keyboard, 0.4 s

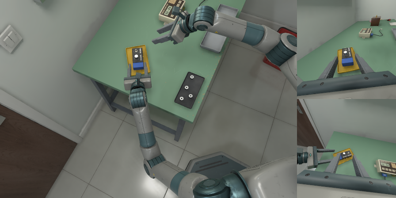R -5 816 637, -65 70 27, 38 0 92, 50. L -115 997 590, -7 42 91, 100 -1 8, 70. Camera 1088, -5 93 37, 100 6 0

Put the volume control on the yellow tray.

L> r9 s6
